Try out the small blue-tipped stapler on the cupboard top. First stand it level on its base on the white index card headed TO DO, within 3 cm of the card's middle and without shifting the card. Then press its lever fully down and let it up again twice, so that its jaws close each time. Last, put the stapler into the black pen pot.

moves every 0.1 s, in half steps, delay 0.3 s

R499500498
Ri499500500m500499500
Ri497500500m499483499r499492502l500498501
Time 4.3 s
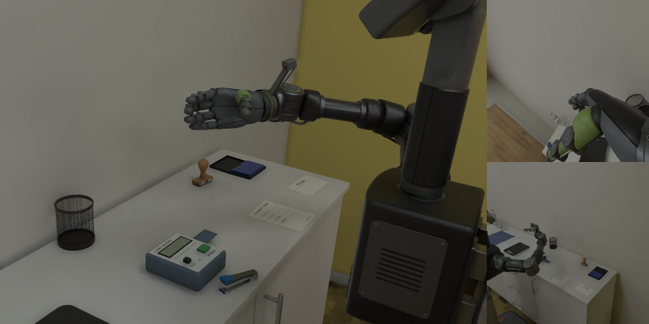C523 R495568470483498401401498517083t516498613i525600610m507602614r489602610l471598591e604584515

Ri495500500m499459487r498467499l501481506
Ri494500499m500453466r499447479l502457498
Ri495500499m500469463r500456457l503451476
Rm501488471r501480457l503468463
Rm501497489l501490472
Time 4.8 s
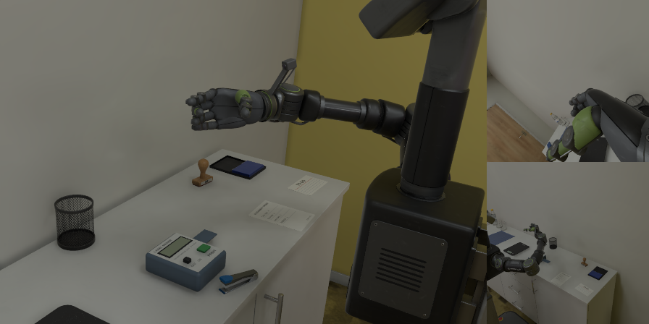C523 R495568470483497401401498517076t516498613i522600610m506582612r487589613l471592594e604584515

Rm500499495r500501491l500501488
Rm500500497r500500497l500500495
R501500497502500499500t500506500i499495502
R500504500504502498500t500512500i499490503
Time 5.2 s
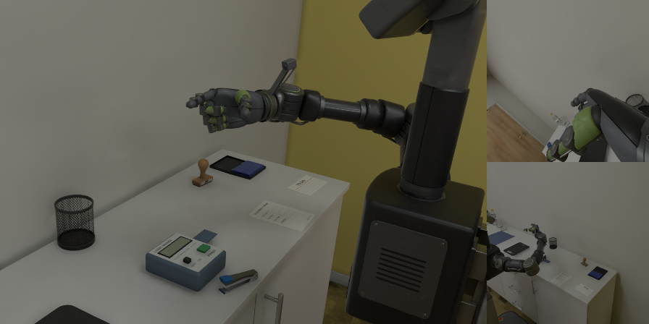C523 R495568470483497401401498517060t516498613i517600609m506550574r488546567l474544563e604584515

R502510504509504495500t500511500
R503518505513504491500t500511500i500491502
R503524510517506489500t500511500i500491502e509514500
R503532514521508484500t500510500i500491502e510522501
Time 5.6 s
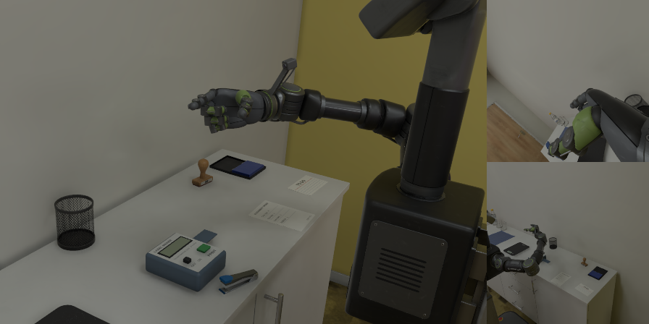C523 R495568471483499402402499518053t516504614i516596610m506550571r488546564l474544558e604584515

R504538516524510482500t500508500i501490501
R505542518530512479500t500507500i501490501
R505546518532514480500t500503500i500499500
R504546520532514478500t501508498i501492500m500500499r500500499l500500499
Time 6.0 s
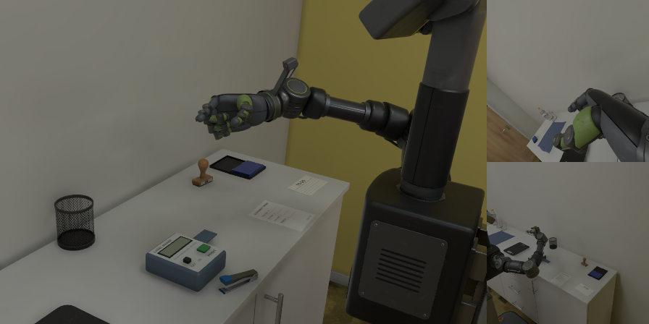C523 R496574474478513403403505523032t516518614i517583613m506550571r488546564l474544558e606586515

R504548520532514478500t500501500i500498500m500500501l500501500e501510502
R504546520532514478500t500506499i500493500m501500500e496508502
R504548520532514478500t499500501i499502500m500500501l500500501
R503546519532512478500r500500501
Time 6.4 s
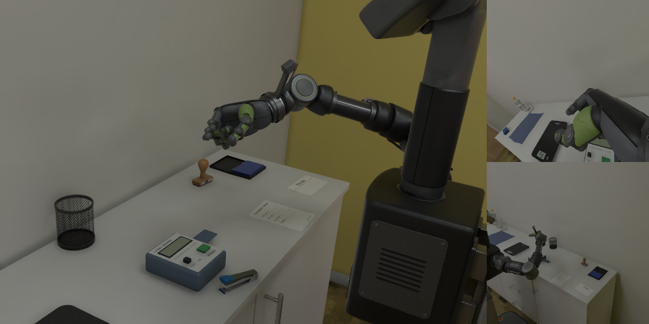C523 R497583478473534410406512533022t516524613i518575613m506550570r488546564l474544558e608588515

R505546518533512477500
R503546519533512477500
R503548519532512480500i500501500
R502548517532512478500
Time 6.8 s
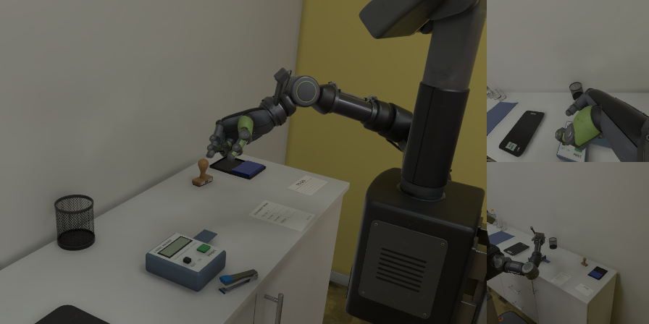C523 R498595483472559424413518546020t516526614i518574613m506550571r488546564l474544558e607589515

R504548516532514478500
R502548517532514478500
R503548519532514478500
R503548519532512478500
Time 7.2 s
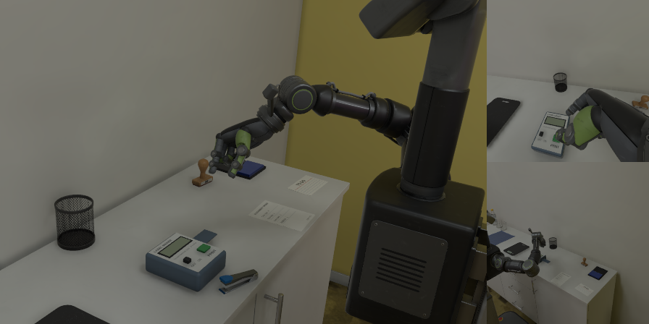C523 R498604487476576440420519556020t516525614i518575613m506550571r488546564l474544559e605585515

R503550519532512478500
R502548517532512478500
R504548512532514478500
R505546502532512480500
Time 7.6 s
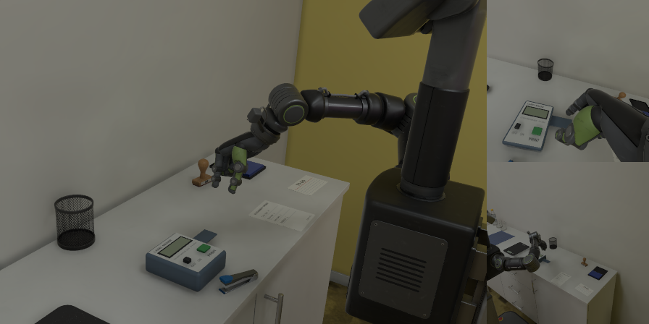C523 R499614492484590460429517568020t516525614i518575613m506550571r488546564l474544559e601579515

R510546485532510480500
R515542469532508480500
R523540451532506478500
R527538433532504480500
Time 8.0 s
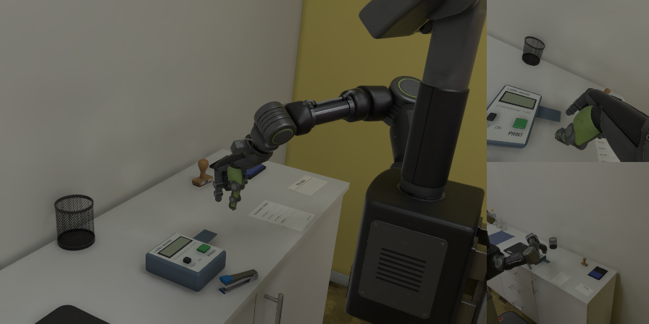C523 R501626495497599485438510578020t516525614i518575613m506550571r488546564l474544559e592570513

R530534420531502481500
R530530416529502482500
R529526423523500483500
R524522435518500488500
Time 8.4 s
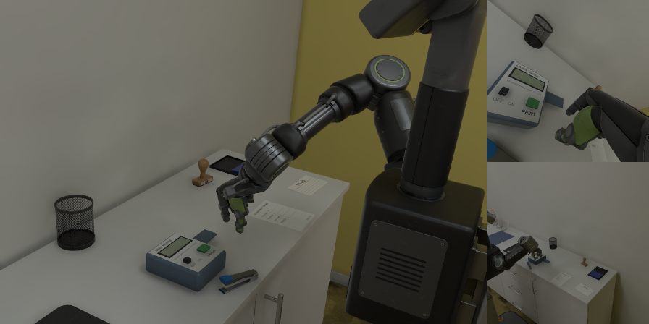C523 R505634487510599505442502582020t516525614i518575613m506550571r488546564l474544559e577559506

R516514455513500491500
R510508472508500493500
R505504484503500496500
R501502490501500497500
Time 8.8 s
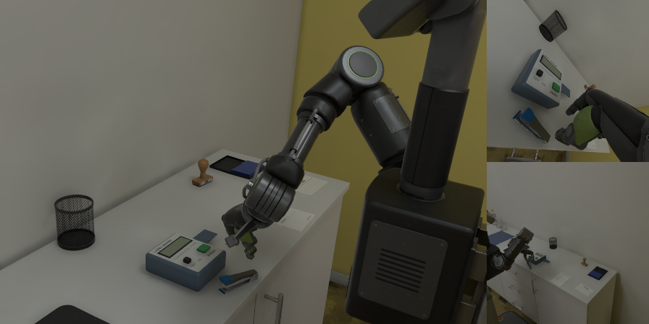C523 R511639472520595522442493581020t516525614i518575613m506550571r488546564l474544559e558553492

R502500495
hold
hold
R499502498t500503500i500499500
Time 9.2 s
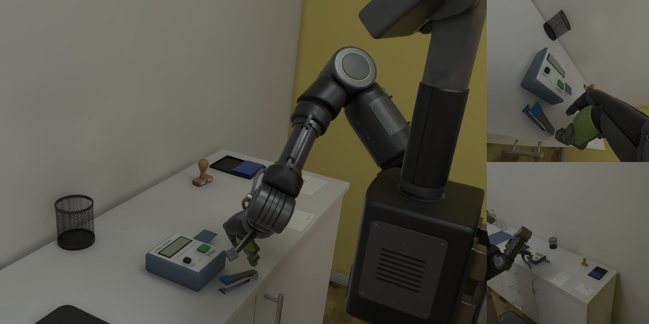C523 R513641468524594526442492581020t516525614i518575613m506550571r488546564l474544559e554553487

R495512496501498502500t500505499i500497500m500500499l500500499
R493526492t501510498i501492500m500500498r500500498
R489540488501496502500t500501500i500499500m500500499r500500499
R488550486t500498500e460526485
R490544490m500500501r500500501
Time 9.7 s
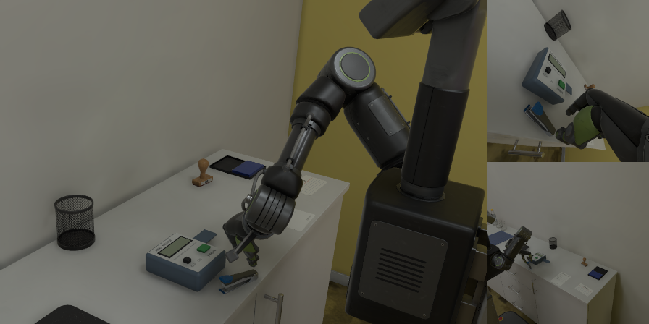C523 R512642468524594526442492581018t516528614i518574613m506550571r488546564l474544558e553553486

R494534494
R498520496
R499510498
R499504498500498500500
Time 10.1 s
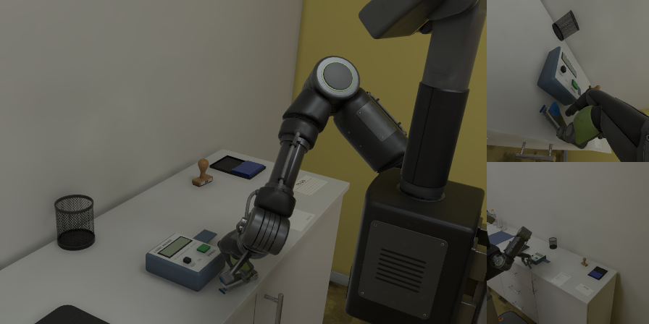C523 R510650466523594527441491580015t516530613i518572613m506550570r488546563l474544558e546558483

hold
hold
R502498499
Rt500502500i500497500
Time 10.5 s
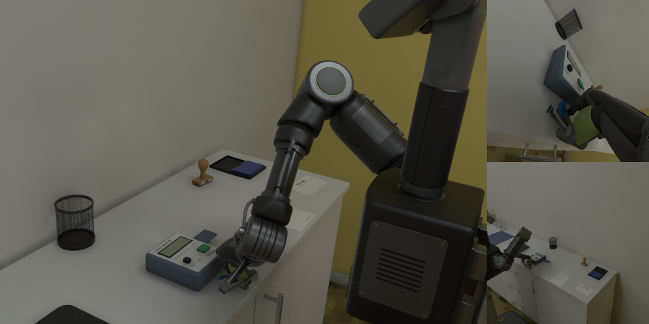C523 R510654465523594527441491580016t516528613i518572613m506550571r488546564l474544558e544559482

Rt500505500i500495499
hold
Rt500504500i500497500
Rt500504500i499502500
Rt500504500i500501500
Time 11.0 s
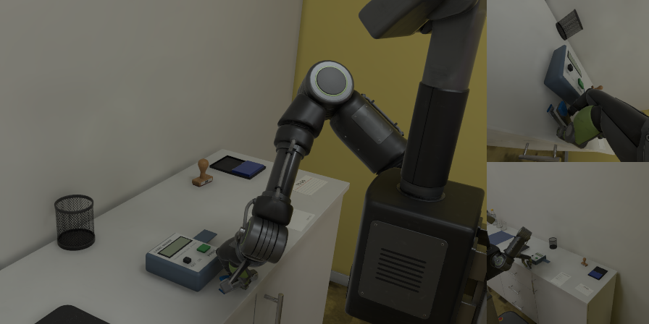C523 R510654465522594527440491579013t516530613i518570613m506550571r488546564l474544558e544559482

Rt500504500i500498500
Rt500504500i500502500
Rt500504500i500500501
Rt500505500i501495499
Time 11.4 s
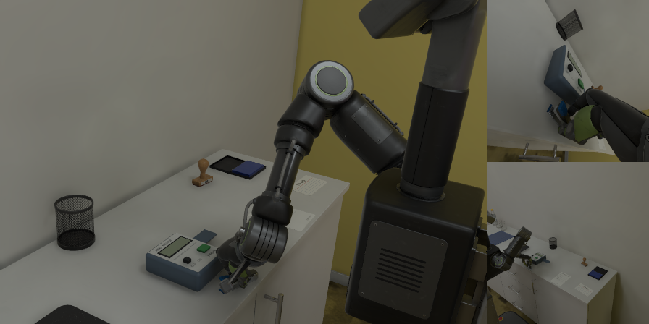C523 R510654465522594527440491580008t516535613i518568613m506550571r488546564l474544558e544559482

Rt500502499i500496499
Rt501507497i501492499m500500498r500500499l500500499
Rt502513495i502489498m500500497r500500497l501500498
Rt502514494i502487497
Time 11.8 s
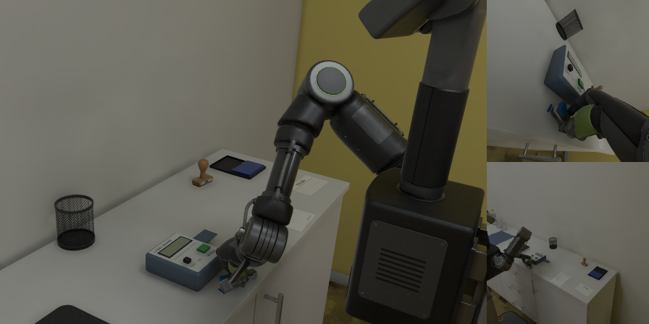C523 R510654465522594527440491580003t516539614i519567613m506550571r488546564l474544558e544559482

Rm500500497l501500498
Rr500500498l500500498
Rt503513495m500500497r500500498l500500498
Rr500500498l500500498
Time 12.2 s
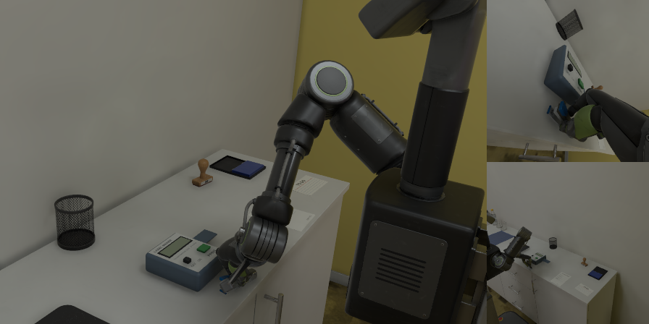C523 R510654465522594527440491580001t516540613i519565613m506550568r488546561l475544556e544559482

hold
Rt504513495m500500498r500500498l500500498
hold
hold
R501498497m500500498r500501498l500501499
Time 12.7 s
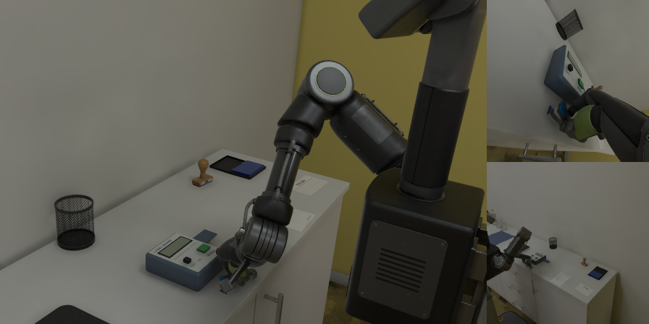C523 R510654465522594527440491579001t515540612i519565613m506550565r488546559l475544553e544559482

hold
hold
hold
R501480502
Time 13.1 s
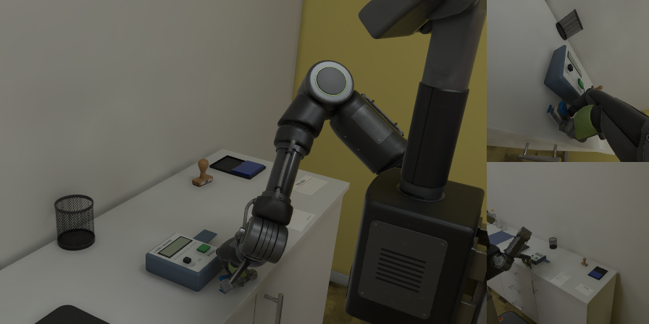C523 R510654465522594527440491580001t516540612i519565613m506550563r488546557l474544552e544559482

R504460507500502500500
R510436527500508500500e550472534
R519426549500514500500e570472549
R528438573500520500500e580478555
R536460592500526500500e580490555
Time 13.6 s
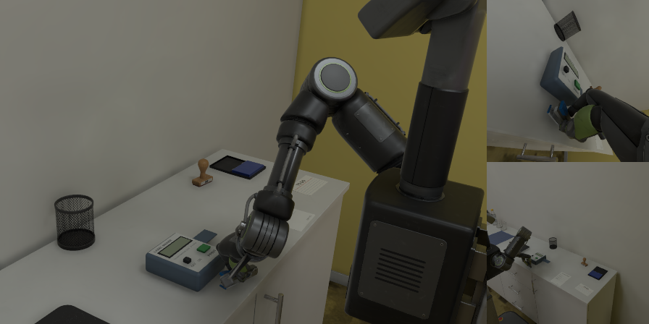C523 R510651465522594527440491579001t516540612i519565613m506550562r488547556l474545551e546557483

R539482602500528500500e576502552
R539494606502530499500e571510548
R540498608502530499500e568516543
R541500610502530499500e568520538
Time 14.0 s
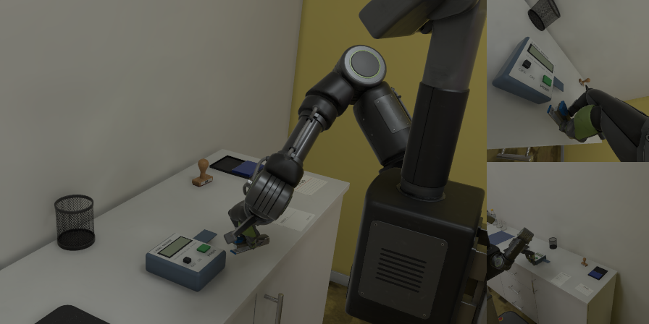C523 R516638480525594523451492587001t516540612i519565613m506550562r488547556l474545551e562553494

R544500610502530499500e568522534
R543500609502530499500e563524528
R541498610502530499500e557524521
R541498610504530498500e550524516
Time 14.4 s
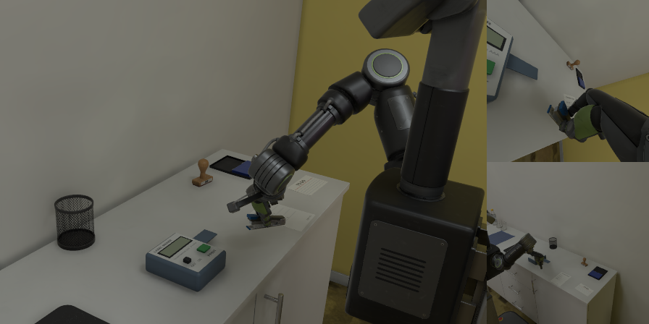C523 R524637502530594517471492595001t516540612i519565613m506550562r488547556l474545551e577556503

R542498611504530498500e542524514
R542498611504530500500e533522511
R542498611503530501500e524520510
R542498611502532499500e514518509
